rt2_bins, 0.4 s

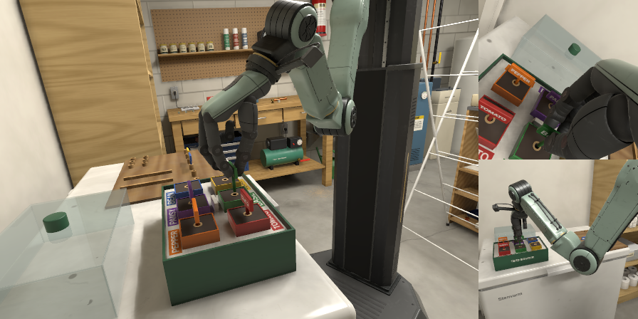R 622 45 143, 2 -2 -100, 87 -49 2, 3, tips 19 45 149, 31 66 150, 9 68 150, -14 49 74. Base. Camera 915 393 297, -63 -71 -30, -73 68 -8

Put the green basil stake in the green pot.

0 128 128 113 128 128 128 255 128 128 128 128 128 128 128 128 128 128 128 128 128 128 128
